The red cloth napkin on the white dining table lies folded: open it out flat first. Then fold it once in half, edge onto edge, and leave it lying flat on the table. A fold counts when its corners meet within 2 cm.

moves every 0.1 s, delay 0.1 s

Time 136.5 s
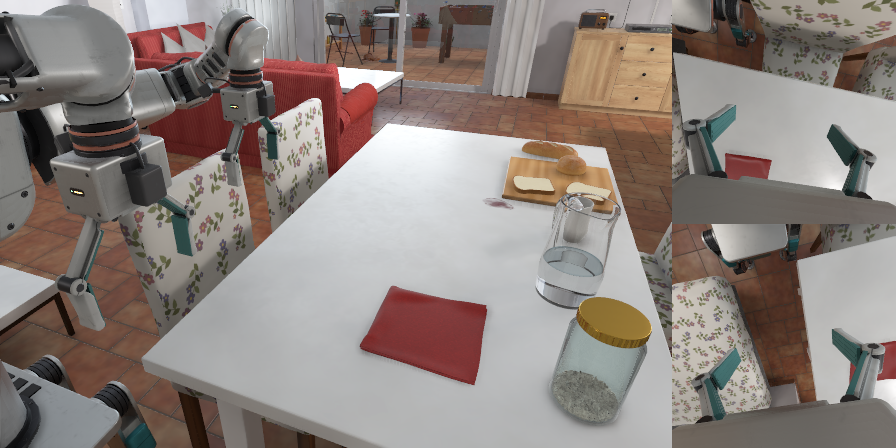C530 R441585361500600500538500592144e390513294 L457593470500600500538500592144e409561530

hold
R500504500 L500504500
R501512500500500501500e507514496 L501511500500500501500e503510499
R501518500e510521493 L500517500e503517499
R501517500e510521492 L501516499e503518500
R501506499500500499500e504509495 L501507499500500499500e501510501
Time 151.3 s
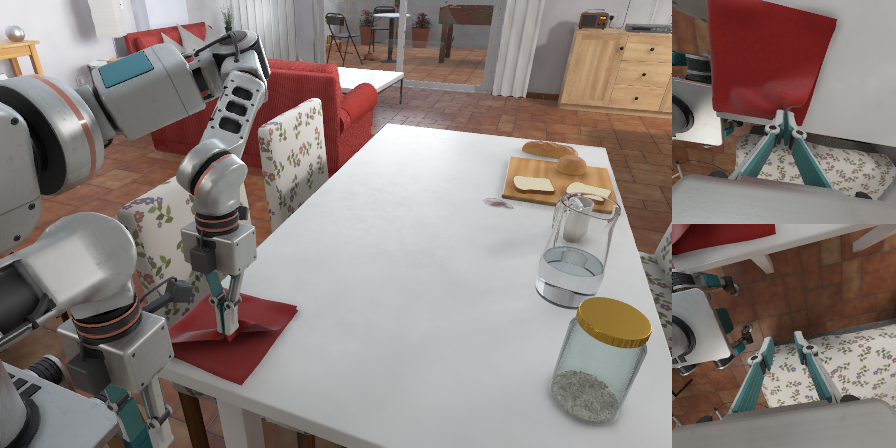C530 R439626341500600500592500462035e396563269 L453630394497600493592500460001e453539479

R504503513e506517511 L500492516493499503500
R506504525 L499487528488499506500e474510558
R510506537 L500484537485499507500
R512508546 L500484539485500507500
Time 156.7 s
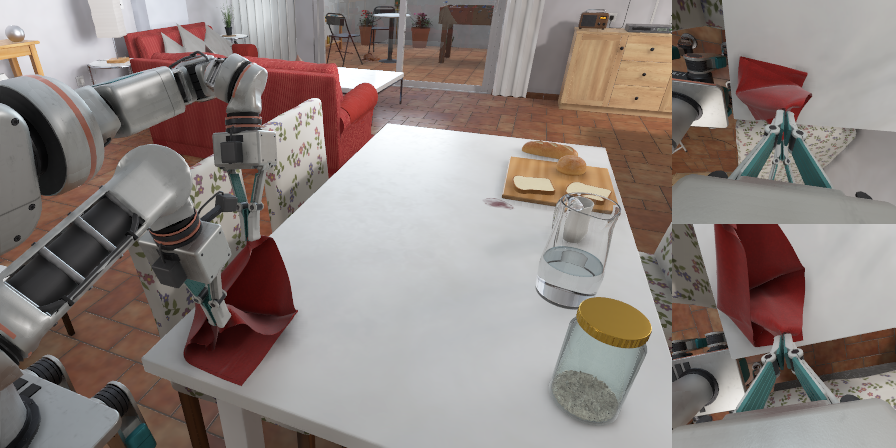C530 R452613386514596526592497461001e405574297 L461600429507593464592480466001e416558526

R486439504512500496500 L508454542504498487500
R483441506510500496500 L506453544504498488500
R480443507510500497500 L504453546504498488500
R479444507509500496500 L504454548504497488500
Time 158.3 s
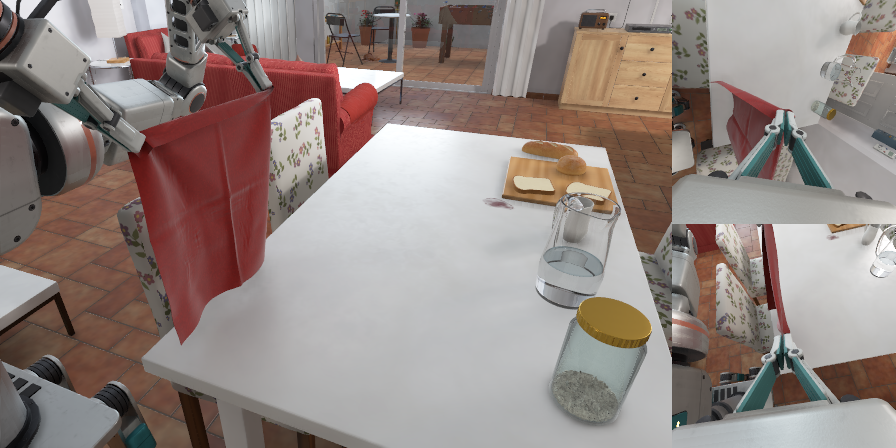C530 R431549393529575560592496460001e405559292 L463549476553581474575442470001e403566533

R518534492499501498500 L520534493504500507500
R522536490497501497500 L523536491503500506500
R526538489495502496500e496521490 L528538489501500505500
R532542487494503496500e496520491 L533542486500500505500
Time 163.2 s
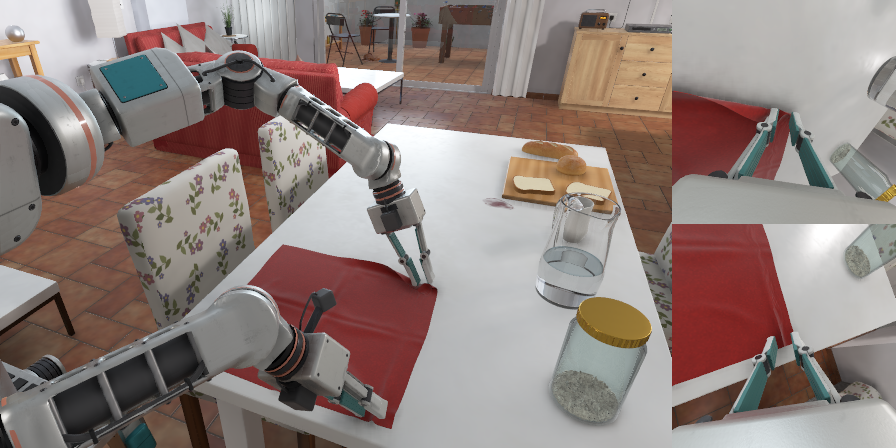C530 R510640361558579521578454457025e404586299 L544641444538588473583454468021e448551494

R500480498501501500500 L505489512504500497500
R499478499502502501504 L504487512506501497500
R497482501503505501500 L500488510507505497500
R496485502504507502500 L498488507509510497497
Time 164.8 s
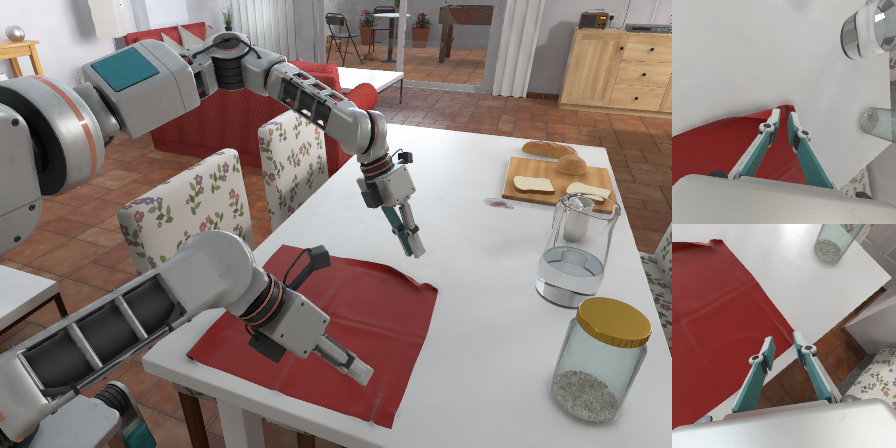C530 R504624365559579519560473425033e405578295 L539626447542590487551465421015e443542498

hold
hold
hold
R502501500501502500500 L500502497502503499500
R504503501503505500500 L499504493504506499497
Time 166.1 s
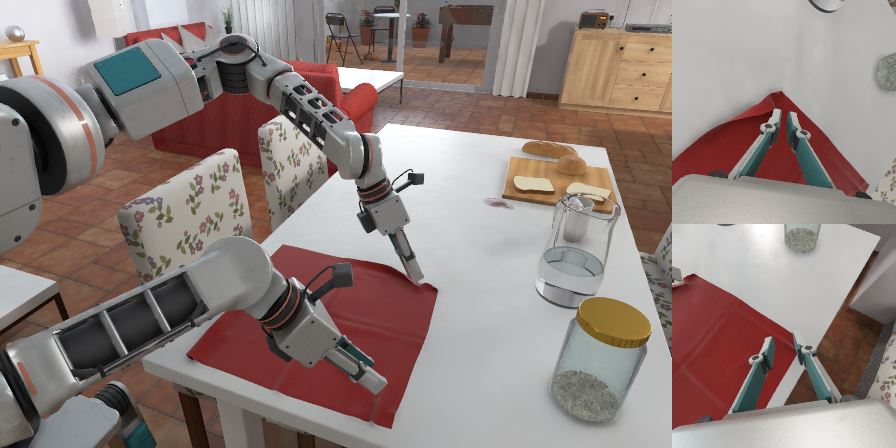C530 R511630367562577513529492405033e406577304 L538634433543590491512484402008e449542489

R511513501508514501500e501501517 L500517485509515497500
R511515500506511500500e501502517 L503519491506510498500
R510517499e500507516 L510518503
R509518499e499510514 L518516512
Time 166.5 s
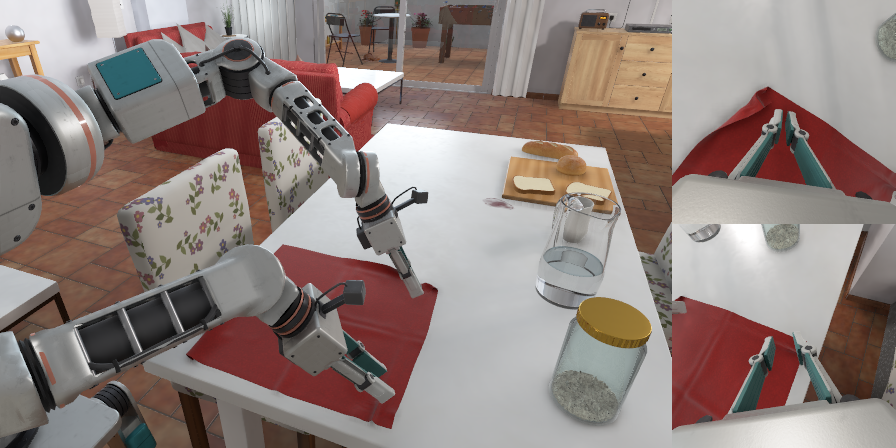C530 R515635367563577510515500401033e406578310 L539640430545589492498492400008e452544484

R506514498e499508509 L525510520
R503508499500500500500e500504505 L530505524
R501501500 L532500527
L533500528
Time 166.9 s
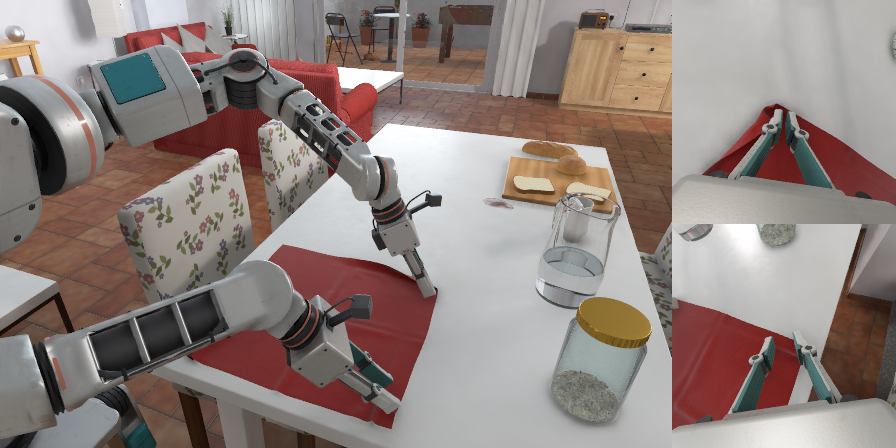C530 R517638367563577510515500401033e406580313 L548642437544589492498492400008e454550483

L533498528e506511490
L531494525e506509489
L519480516
L505470505500501499508
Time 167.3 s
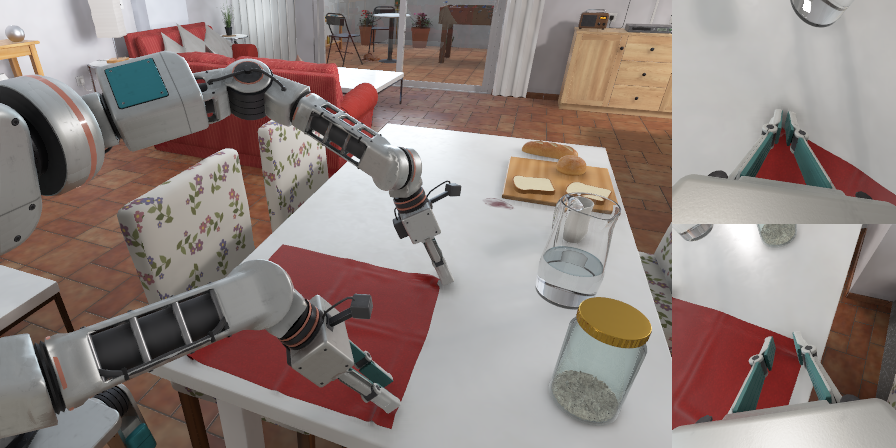C530 R517638367563577510515500401033e406580313 L558641446544589492498492400008e456553480

L495469497502505500500
L490478495503510501516
L488491495505514502500
L489497496505516503510
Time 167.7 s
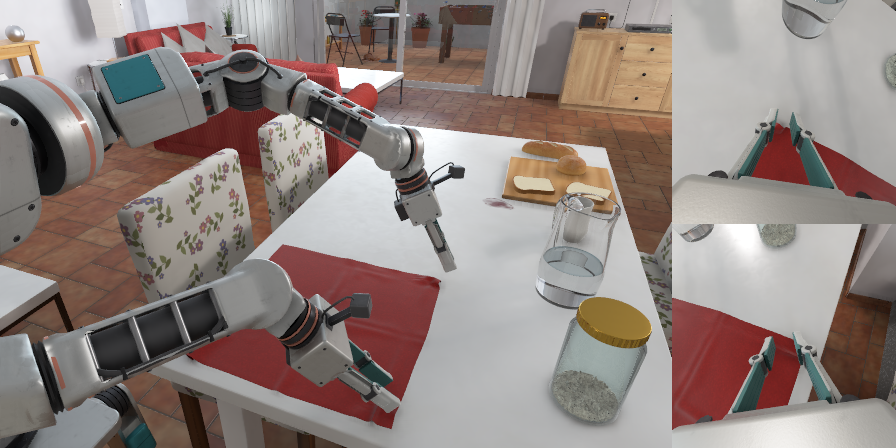C530 R517638367563577510515500401033e406580313 L556632445543590491488495401024e454549483

L489500495505516503500
L490503495504515503500
L492512496503511502500
L494516498502507501500
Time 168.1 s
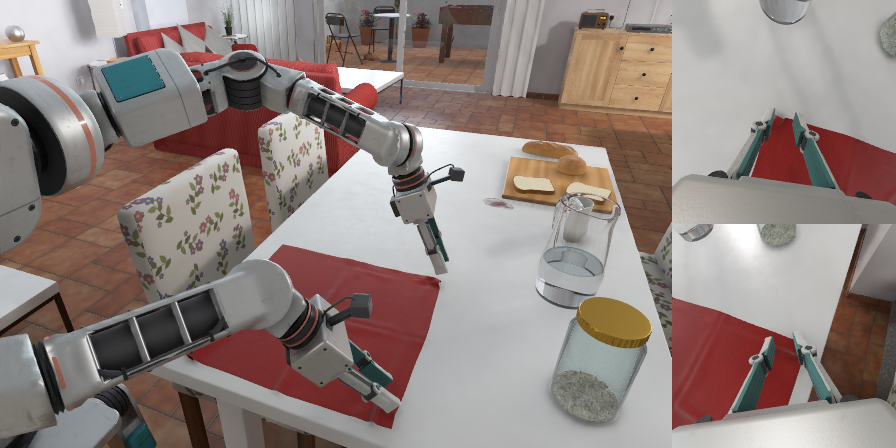C530 R517638367563577510515500401033e406580313 L552633443538592488471500404033e454550484

L496513499
hold
hold
hold
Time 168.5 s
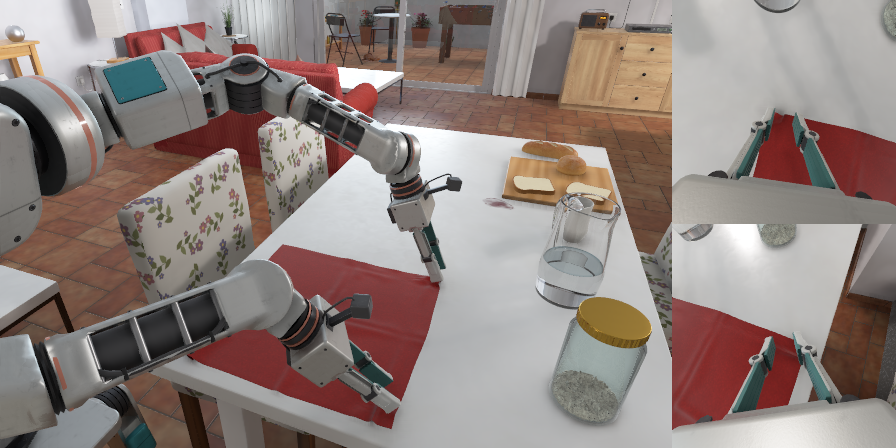C530 R517638367563577510515500401033e406580313 L551636443538592488468501405033e454551484

hold
R500505500 L499507499
R500509500500500499500 L498514499
R500513500 L498519499
R500513500500500498500 L499517499
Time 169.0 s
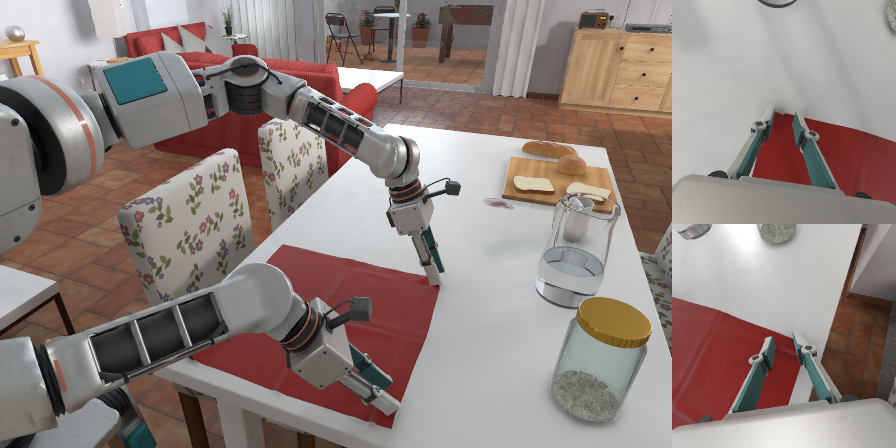C530 R517641367564577510515500401033e406582313 L551640443537592488468501405033e454552484

R502511499 L502512498
R505508497500500498500 L505509497
R510504496501500498500 L510505495499500499500
R513504494501500497500 L513503494499500498500
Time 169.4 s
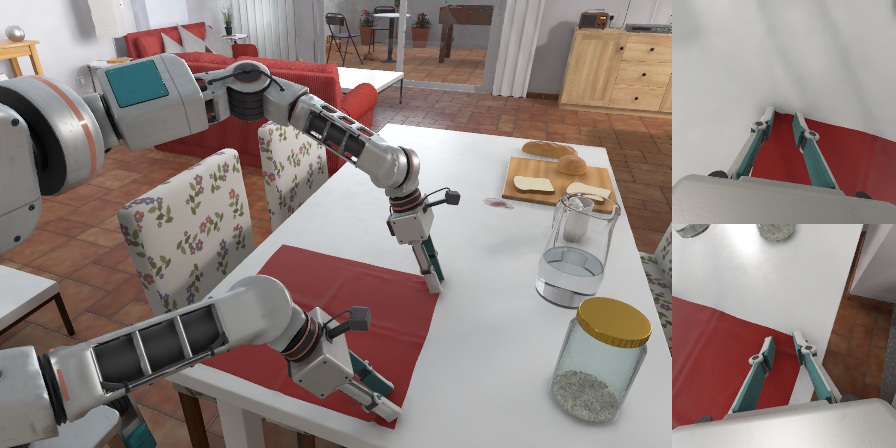C530 R518643366565575510515500401033e405584314 L552643442538592488468500405033e455555482

R516504493501500496500 L515503494499500498500
R516504492500500496500 L516503494499500498500
R512504494 L512503495
L507503497500500499500
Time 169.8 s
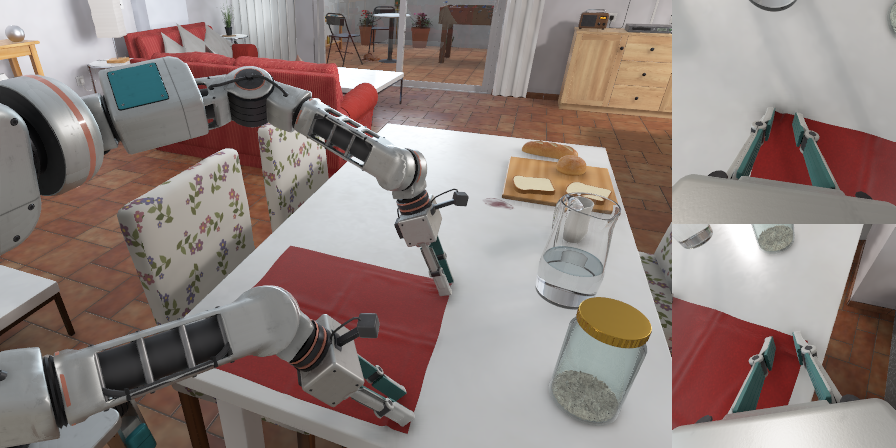C530 R523643364569572511515500401032e405585316 L557643440540591487468500405033e457557478

hold
hold
hold
R502504498500501500490e500497502 L502503500500500500490
R503504498500501500490e501495503 L502504500500500500490
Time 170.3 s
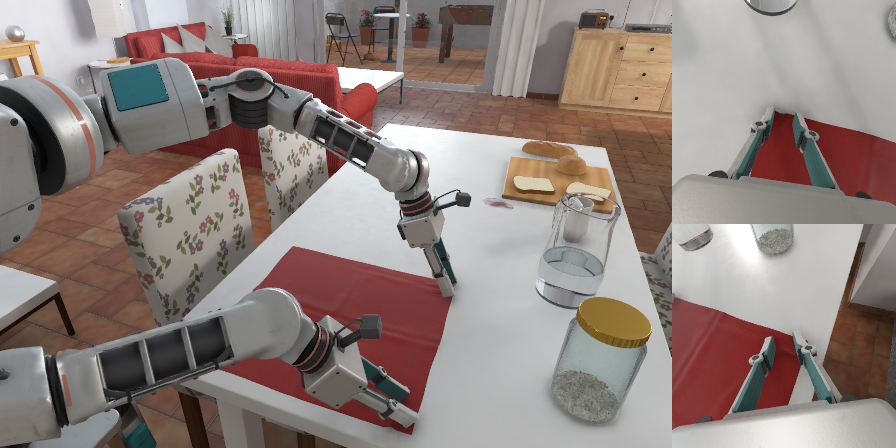C530 R523643364569572511515500401033e405585317 L557643440540590487468500405033e457557478

R503504497500501501490e500496504 L503504500500500500490
R502504498500500501490 L503504500
R500503498500500501490 L503504500500500500490
R500503499500500501490 L503504499500500500490
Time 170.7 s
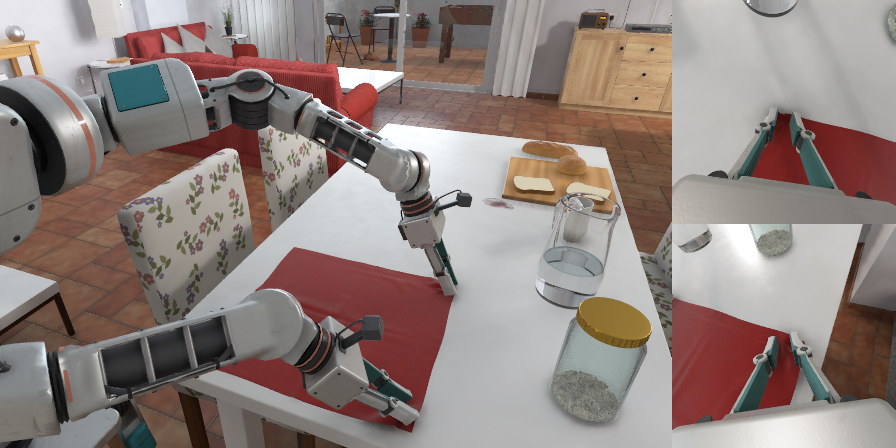C530 R524643364569572511515501401017e405584317 L558643439541590487468500405019e457558477

R500503499500500501493 L502503499500500500493
hold
L500502501500500501497
L500502501
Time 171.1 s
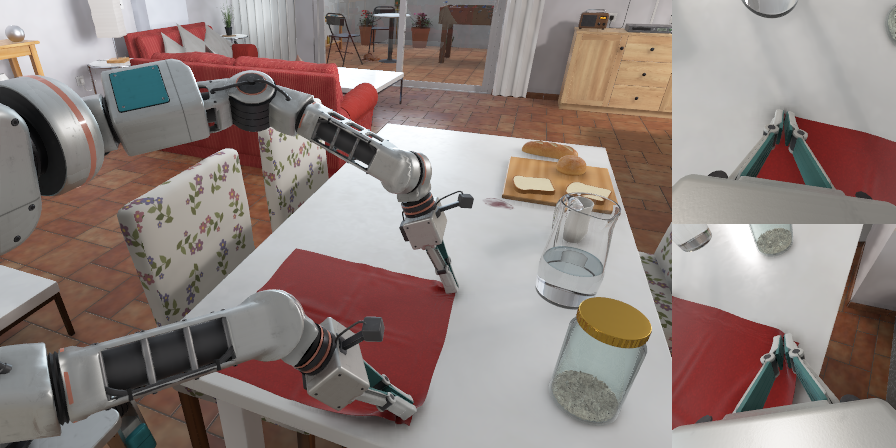C530 R524643364569572511515501401004e405584317 L559644439541590486468500405002e458558476

L500502501501500500505
hold
hold
hold
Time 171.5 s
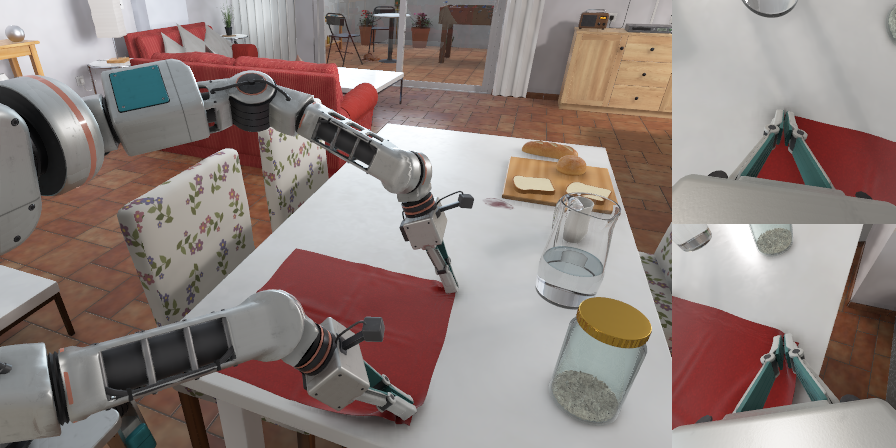C530 R524643364569572511515501401004e405584317 L559644439541590487468500405003e458558476

L500502501500500501495
hold
hold
hold
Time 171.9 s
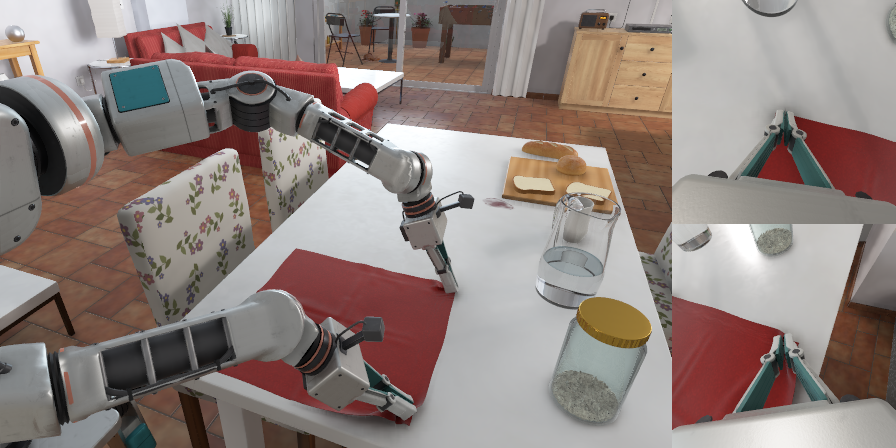C530 R524643364569572511515501401004e405584317 L559644439540591487468500405001e458558476

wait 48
R500500499 L500500501
R499498500 L499498502
R497495500 L498494502
R495490501500500500495 L496489503500500499500
R492482502 L493482503
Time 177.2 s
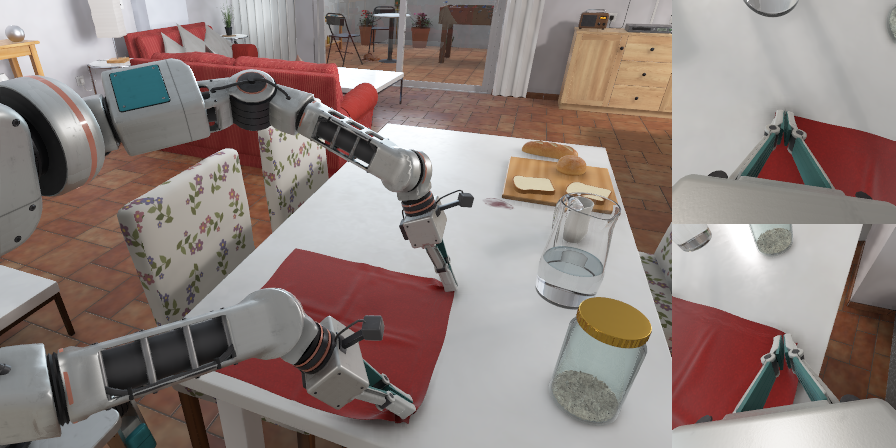C530 R523642364569572511515501401003e406583315 L558642440540591487468500405001e457556478

R490477504501499500500 L490477504499500499500
R489475504502499501500 L489476505
R490477504 L489478504
R493485502502500501500 L493485503
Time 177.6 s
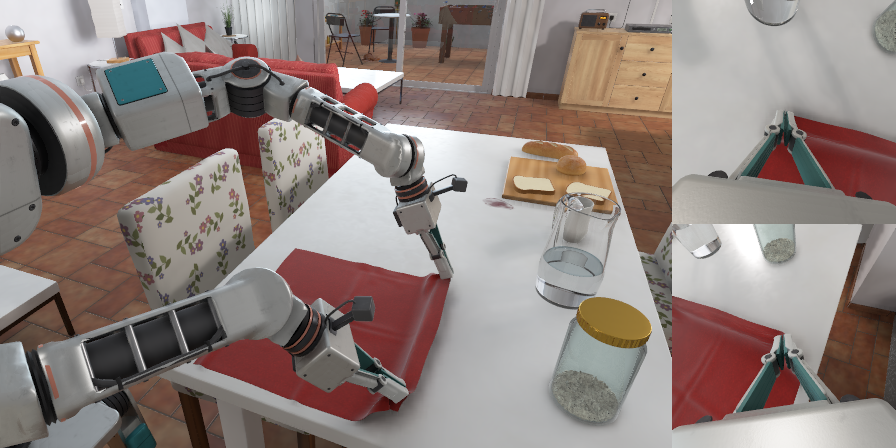C530 R520633365568572513516502401001e406578308 L555634441541590486468500405001e454551484

hold
hold
L500501500
hold
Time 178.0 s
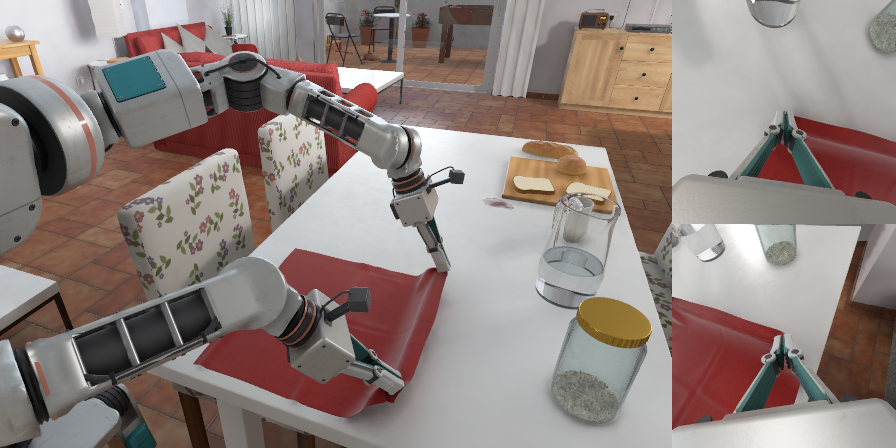C530 R519632365568572513516503401001e406578307 L554632441541590486468500405001e453550485

hold
hold
hold
hold
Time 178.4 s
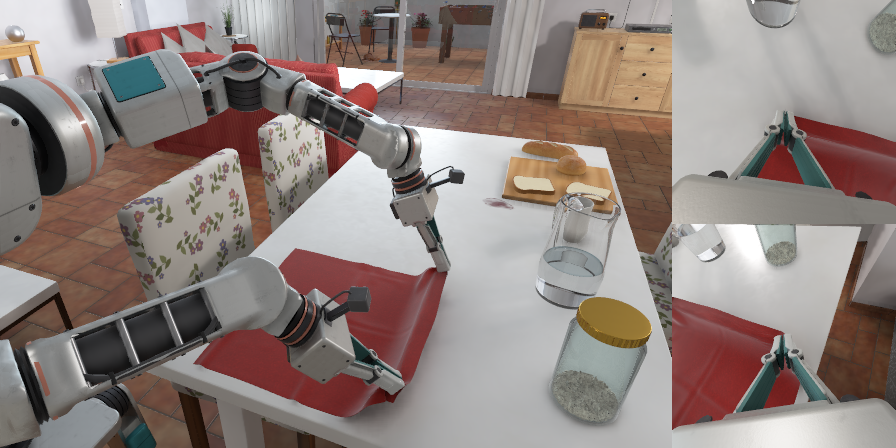C530 R519632365568572513516503401001e406577307 L554632441541590486468500405001e453550485

R498492501500499500500 L497492501
R495482503501499500500 L494482503500500499500
R492467504502498501500 L490467505
R488456506 L486456506499500499500
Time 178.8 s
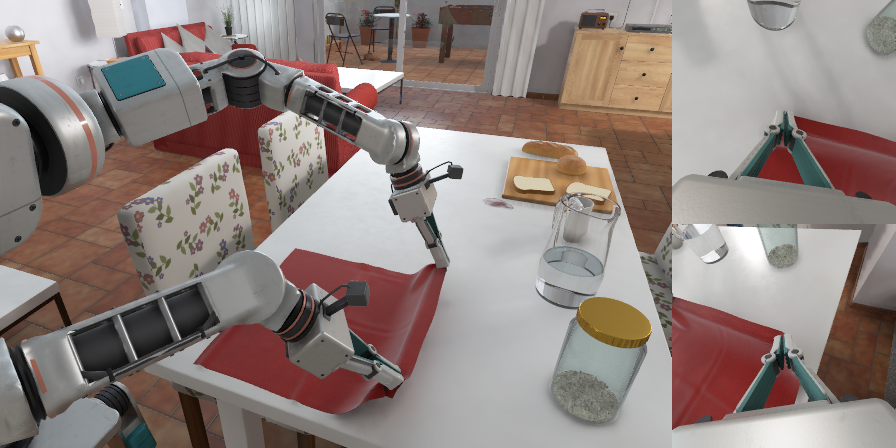C530 R518626366568572515517504402001e407575305 L552627442542590486468500405001e451547488

R486446506503498501500 L484446507499500499500
R484441507503498501500 L482441508499500498500
R483439507504497502500 L481438508
R484437508504497502500 L481438508500500498500
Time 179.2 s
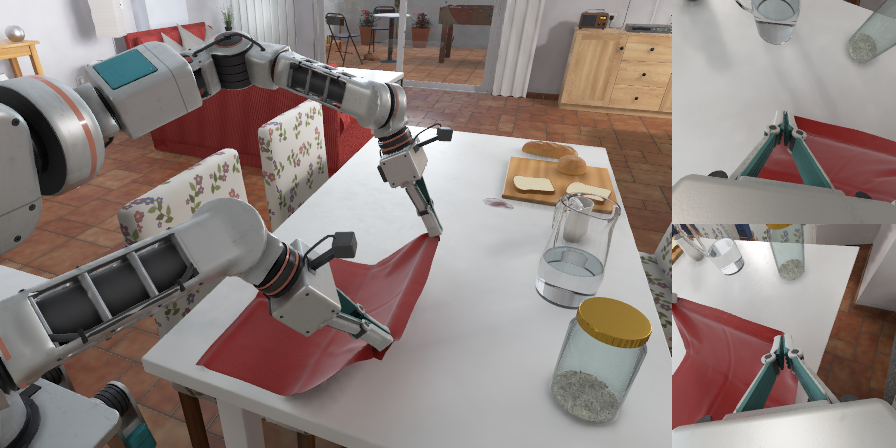C530 R512607368567572519519508402001e407564299 L546607445544588485468500405001e444539496

R484438508504497502500 L481438508
R484437508503497501500 L481438509500500499500
R484437508503497501500 L482437508499500499500
R485438508503497501500 L483438508499500498500
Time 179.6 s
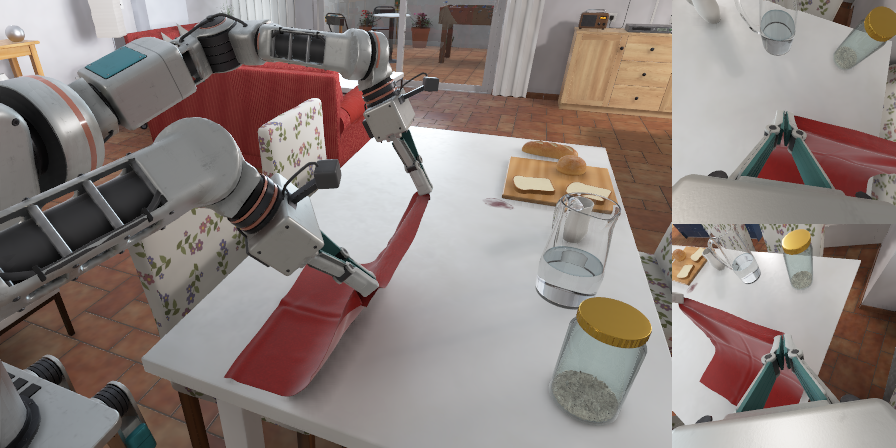C530 R507585371565572524522512403001e405552297 L539585448546587485468500405001e437532501

R487442506503497501500 L485442506499500498500
R489448505503498501500 L487447505500500498500
R492452503503498500500 L491452503500500497500
R494455502503497500500 L493455503499500497500
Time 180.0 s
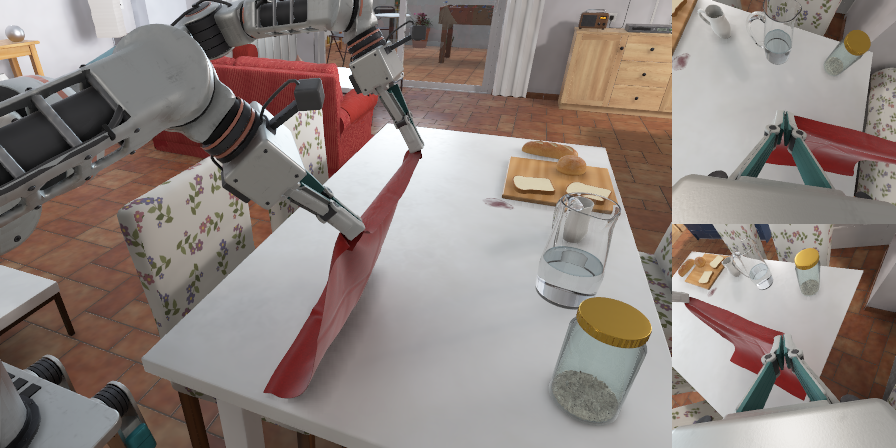C530 R503565373564572529525516404001e403542297 L535566450549586484468500405001e432527504

R495456502503497500500 L494456502499500496500
R496456502504497499500 L494457503499500496500
R493461503504497500500 L493461503
R490470503504497500500 L490470504500499498500
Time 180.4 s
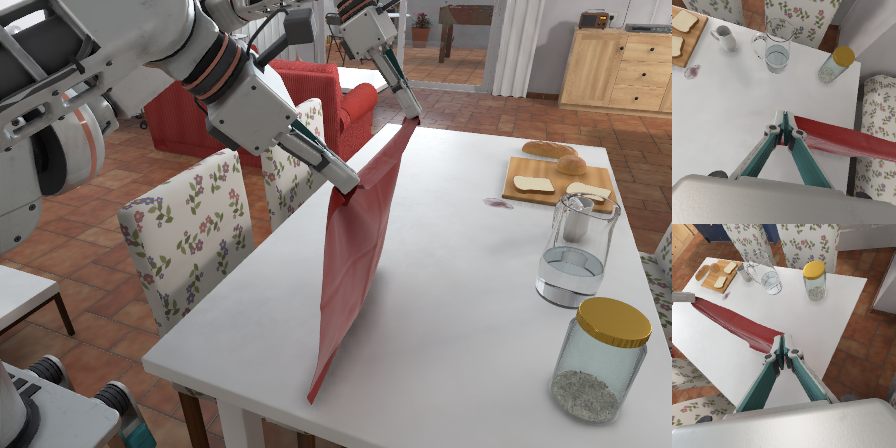C530 R501550374563570534528520406001e402535299 L532551451553583483468500405001e429522504

R485491506503497502500 L485491505502499500500
R481512507503498504500 L480512507505499502500
R477526510503498506500 L476527510506498504500
R474531510503497508500 L474531511507498506500
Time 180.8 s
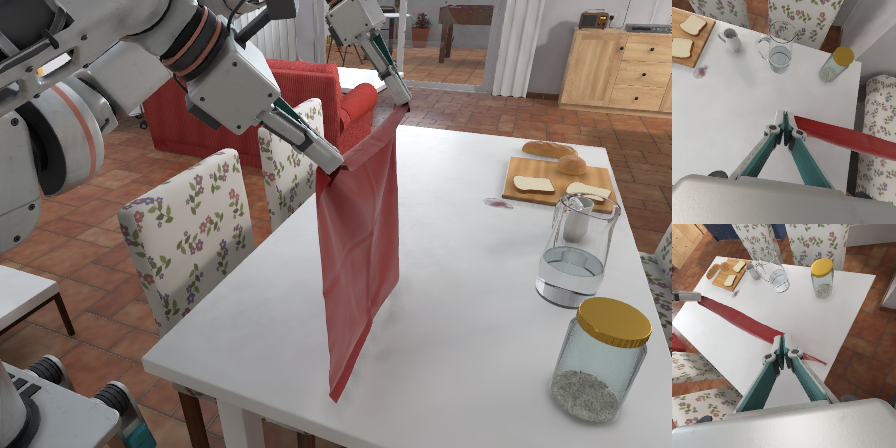C530 R495551376559571538530524408001e401536295 L526551453552584487470504405001e426522507

R469531513503496510500 L469531513508498507500
R465532514503496512500 L464531514509498508500
R462533516503496513500 L461533514510498509500
R462534516503496514500 L461535515511498509500
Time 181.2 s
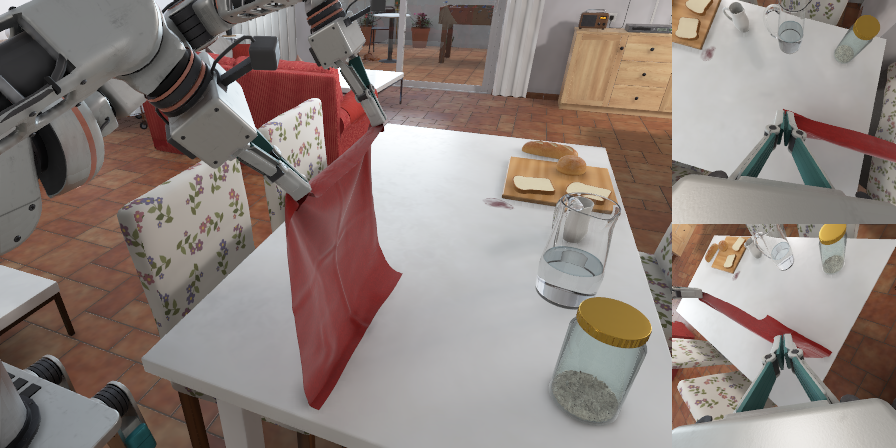C530 R483562381548576543531531410001e402541291 L515562457546589497471511405001e422525512

R463535516502496513500e504520497 L463536514511498510500e494509510
R464537515501496513500 L464537514510498510500
R467540515499497512500 L467540514508498511500
R469543514497498511500 L469543514506498512500
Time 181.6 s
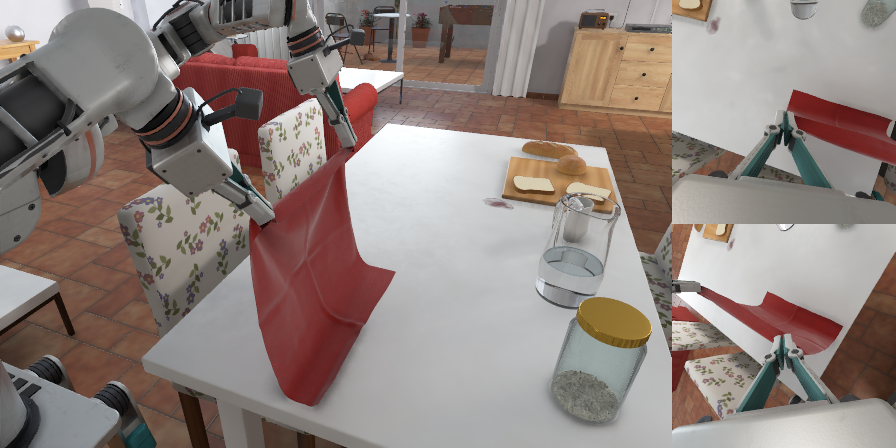C530 R471575386534582546529537412001e403548290 L502575462536593508472519406001e420529516

R471544514495498510500 L471545512505498513500
R472545513495498509500 L472546512504498514500
R473543512495498509500 L472543512504498513500
R476540511495499508500 L472540511504499512500
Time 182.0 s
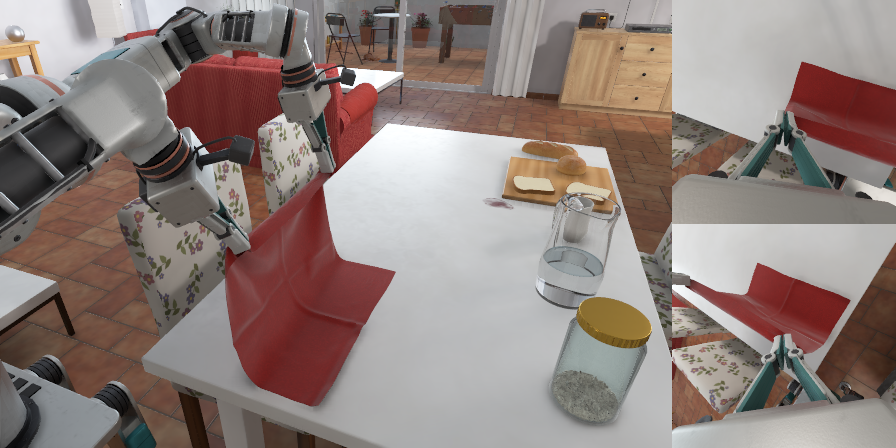C530 R461590391524587542527536411001e404553292 L492591467521597514471520406001e420533518

R480531509496499506500 L475532510503499509500
R486523507497499505500 L481524507503500507500
R492513503 L489513504
L495505501501500502500
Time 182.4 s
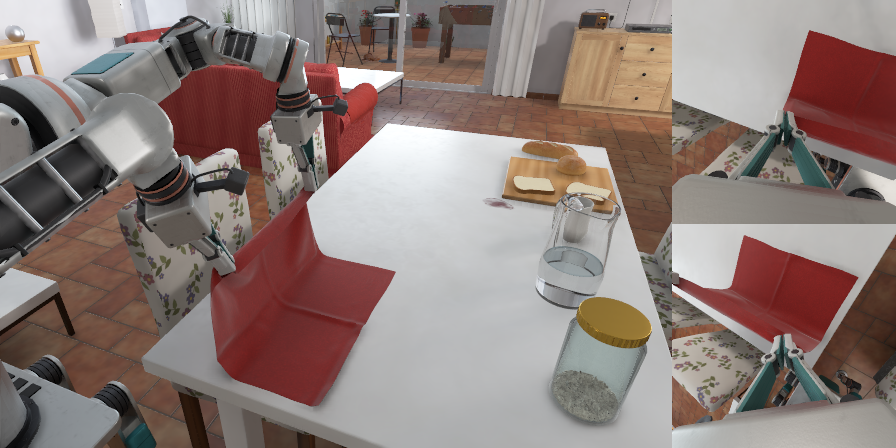C530 R455599394518590539526534409001e405556295 L485600469512598518469520407001e419536519

L499501501
hold
hold
hold
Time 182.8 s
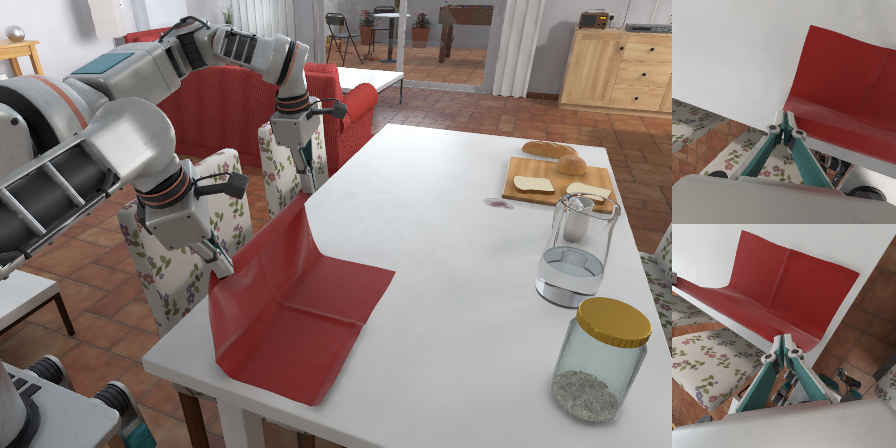C530 R455600394517591539526534409001e405556295 L484601470511598518469520407001e419536520

hold
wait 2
R507504497499501498500 L509505495499500499500
R514509492497502495500 L518509491497501497500
R524516487496503492500 L530515485495501496500e514504492
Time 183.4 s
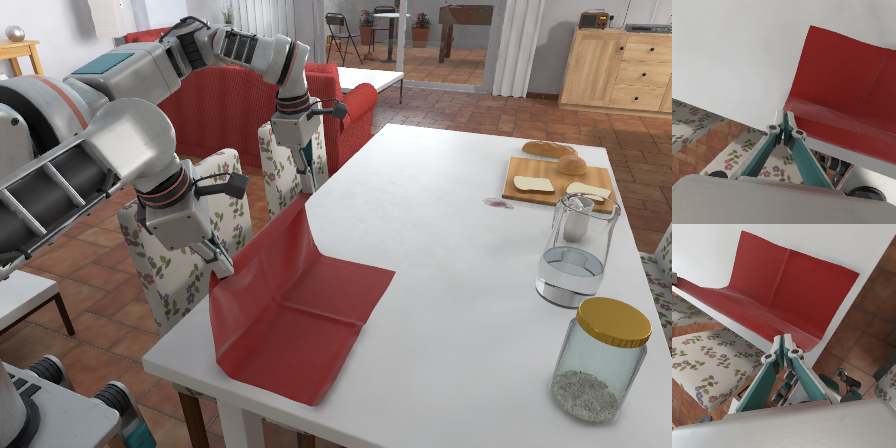C530 R456600393519591538525533409001e405556295 L486601469512598517470520407001e421536518

R530519484495504490500 L538519482493502495500
R534522482495504489500 L542521480492502494500
R535523481494505488500 L543523479491502493500
R535525480494505488500 L542524480491502492500
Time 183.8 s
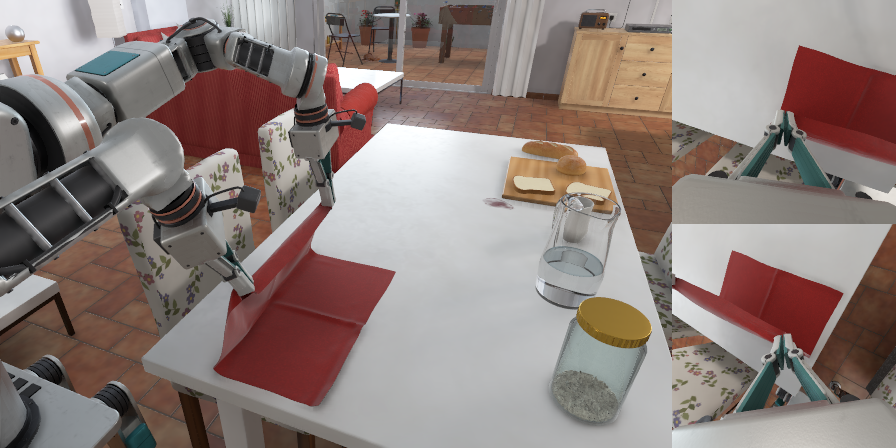C530 R466607388530590532525525406001e405558294 L498608463516598510469514406001e428537514

R534525481494505488500 L541525480491502492500
R532526484494505489500 L536526483492502493500
R528528486493505490500 L531527486492502493500
R523529489493505492500 L525528489493502493500
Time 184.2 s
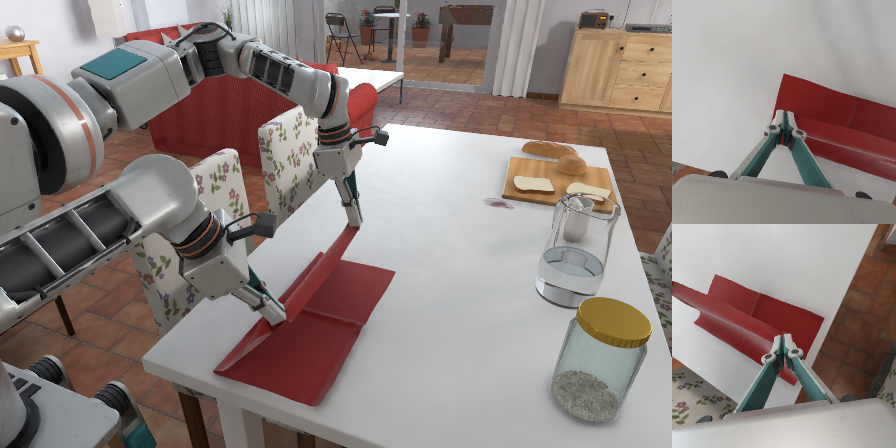C530 R478616381544587523522515404001e405561295 L512617456524597500468508406001e433539509

R521530491493505492500 L522530491493502492500
R520531492493505493500 L521531491493502492500
R519532492494505493500 L520531492493501493500
R516529494495504494500 L517529494494501494500
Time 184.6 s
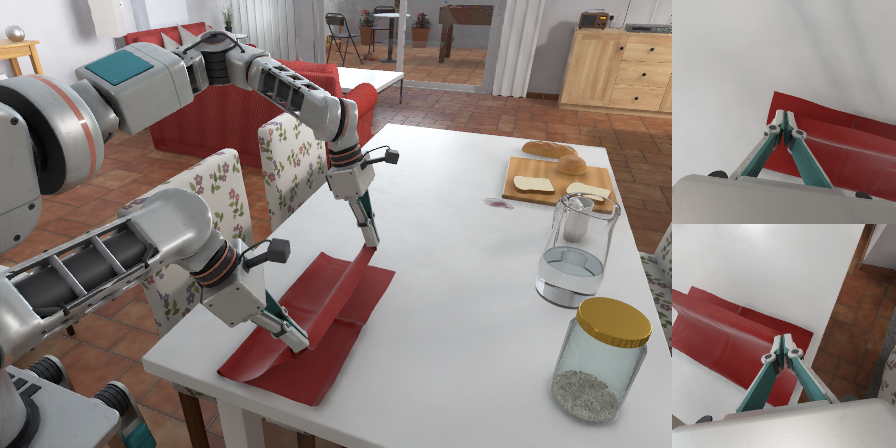C530 R485627378553584513517505402001e406565299 L520627453531595492466503406001e436544508

R513526495496503496500 L513526495496501496500
R509523496 L510523496
R508522496499501499500 L508521497
R507521497 L507521497e508508493
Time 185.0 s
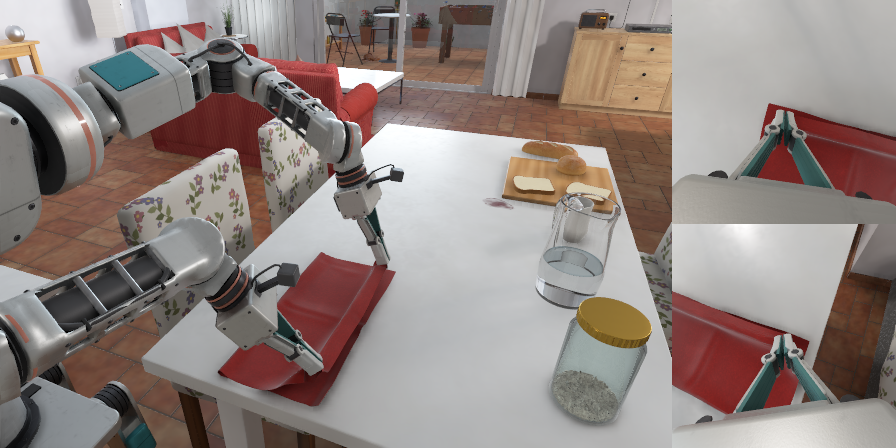C530 R490636376557582508514500401001e407570302 L524636451535593487465500406001e438547506

R506520497 L506519497
R504513499 L504513498
L502506499
R500501500
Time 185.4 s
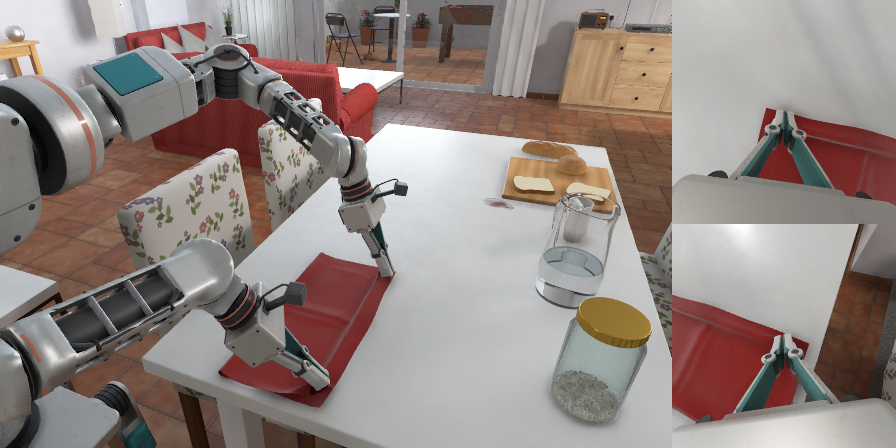C530 R492642376557582508513500401001e406574303 L526642450535593487465500406001e441549504

hold
hold
hold
hold
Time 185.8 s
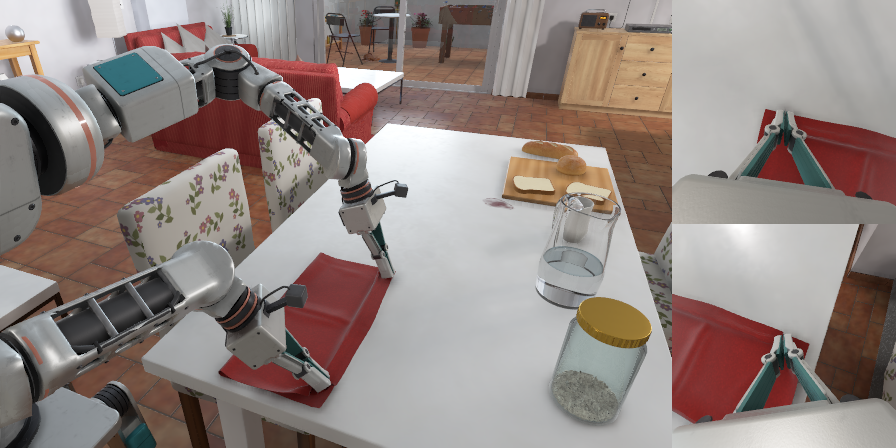C530 R492642376557582508513500401001e406574303 L526642450535593487465500406001e441549504

L500500500
R500503499 L500503500
R500505499500500500510 L500506501500500500510
hold
R500502499500500500517 L500502502500500500517
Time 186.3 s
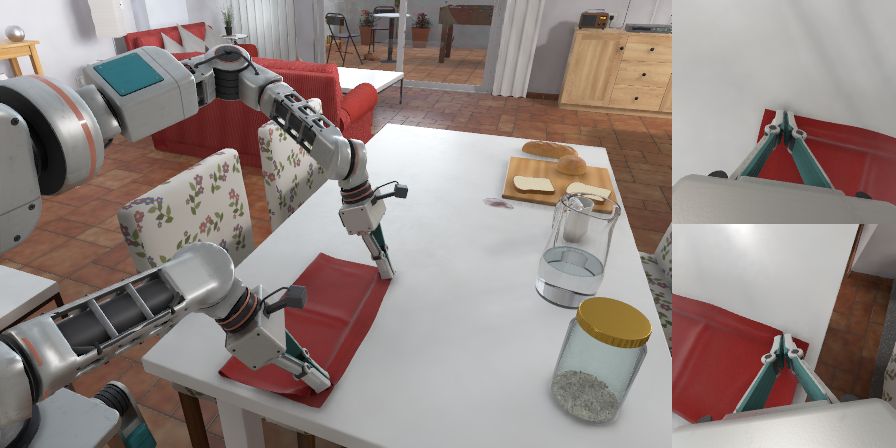C530 R492643375557582508514500401003e406574303 L526644450535593487465500406002e441549504

R499502497 L500501503
R500502495500500500506 L501502504500500500506
R500502495 L501501505
R501502494500500501504 L501501505500500500505
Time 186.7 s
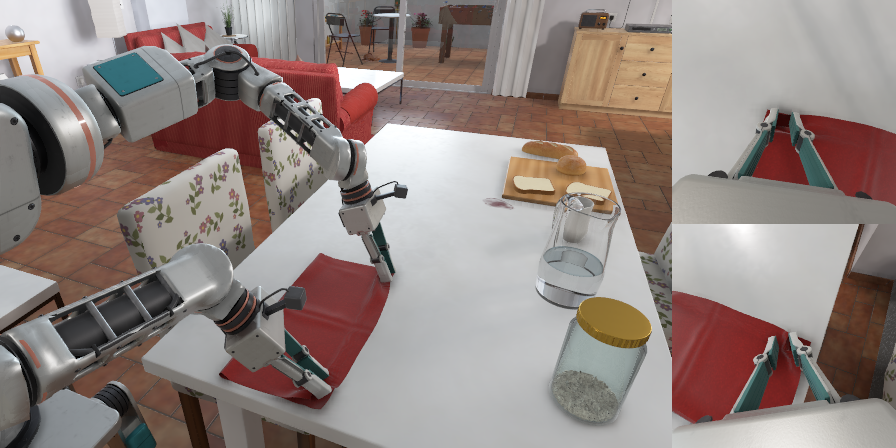C530 R492643375557582508514500401023e406574302 L526643451536593487465500406024e440549505

R501501495 L502500505
R501498495 L502498504
R501491496 L501491503
R500483498 L500482502
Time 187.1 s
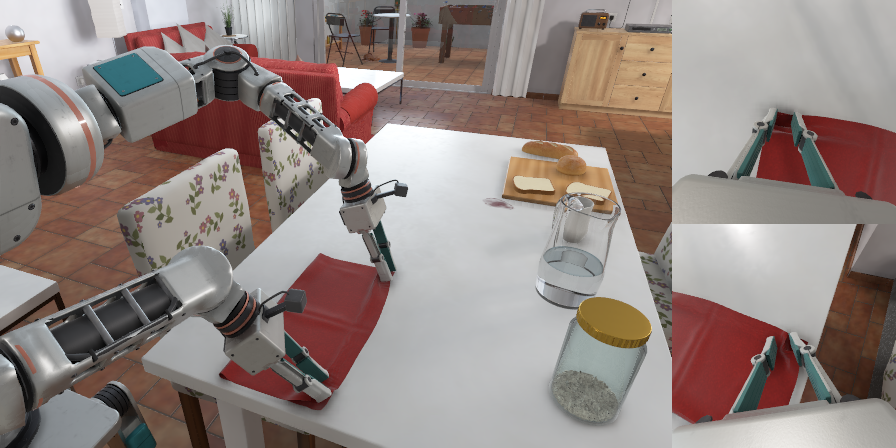C530 R492643373557582508514500401027e406574300 L527643452535593487465500406029e440549505

R498475499 L499475501
R494472498500500500507 L497472504500500500506
R486470494 L492470510
R476467490500500500513 L487466517500500500513
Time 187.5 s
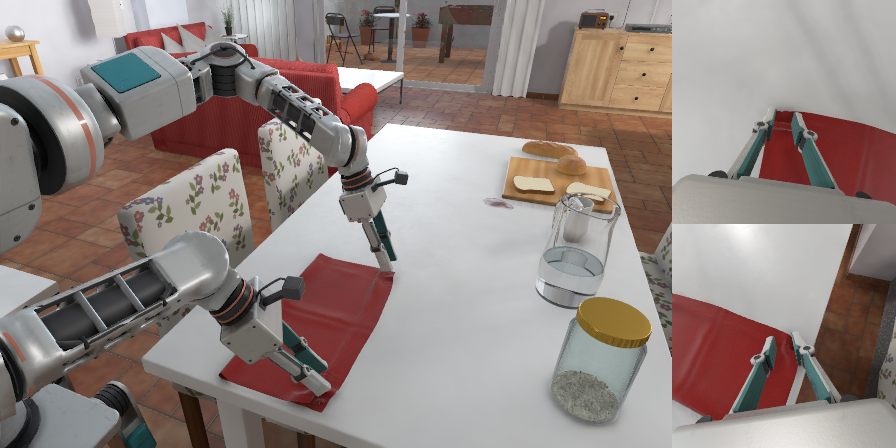C530 R491634373557582508514500401031e406568298 L526634453536593487465500406033e437547508

R467462486 L481462523
R462460484500500500506 L479459526500500500505
R461461483 L479461527
R464464485 L481465525500500501503
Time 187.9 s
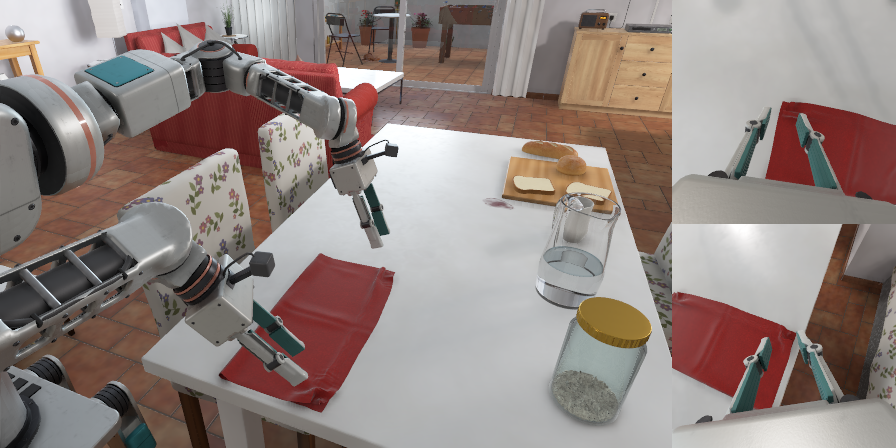C530 R480621368558581508514500401047e403558286 L520621461536592487465500406047e426549518

R471470488 L484471520
R479478491 L489479515
R488488495 L494488509
R495495498499500501503
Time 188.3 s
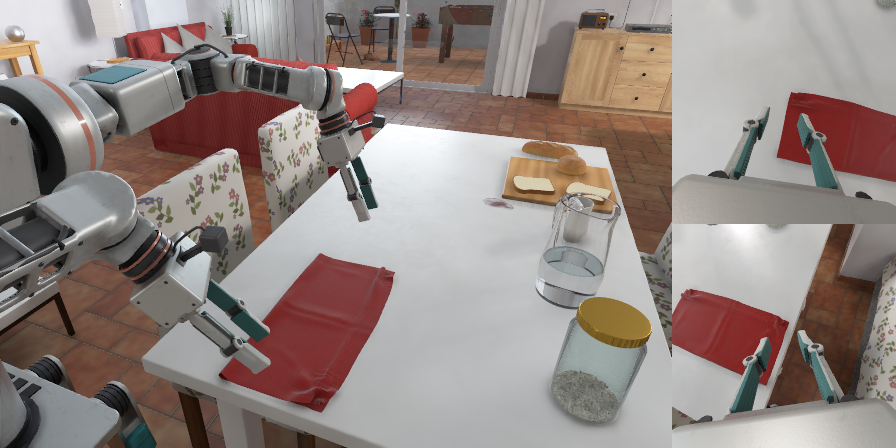C530 R470611364557581508514500401047e400551280 L515611468536592486465500406050e421552523

hold
R500500500
hold
hold
